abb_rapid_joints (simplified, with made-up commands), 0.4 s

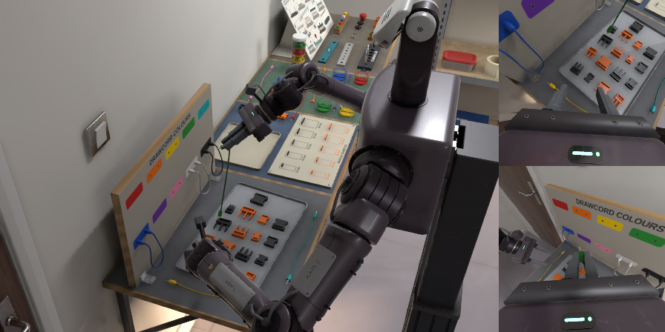R joints 12 41 -8 129 -64 -33 74, 504 -117 331, 65 50 -57, 61 -79 -1, 10. L joints 29 51 -54 100 -41 -13 48, 488 111 107, 33 -55 -76, -86 -51 0, 56. Torso joints 860. Base. Camera 23 1070 1276, 26 -74 -63, -94 -33 0
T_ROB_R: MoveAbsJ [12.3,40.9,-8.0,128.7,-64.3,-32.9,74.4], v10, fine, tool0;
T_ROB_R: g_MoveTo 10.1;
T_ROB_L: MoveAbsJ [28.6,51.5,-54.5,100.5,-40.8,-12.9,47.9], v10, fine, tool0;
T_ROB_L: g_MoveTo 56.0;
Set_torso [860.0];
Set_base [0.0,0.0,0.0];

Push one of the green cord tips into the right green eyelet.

T_ROB_R: MoveAbsJ [11.3,41.3,-7.3,129.5,-64.1,-33.1,74.8], v10, fine, tool0;
T_ROB_R: g_MoveTo 0.4;
T_ROB_L: MoveAbsJ [31.0,37.4,-59.1,95.7,-40.6,-20.8,45.5], v300, fine, tool0;
Set_base [-0.1,-0.2,0.0];
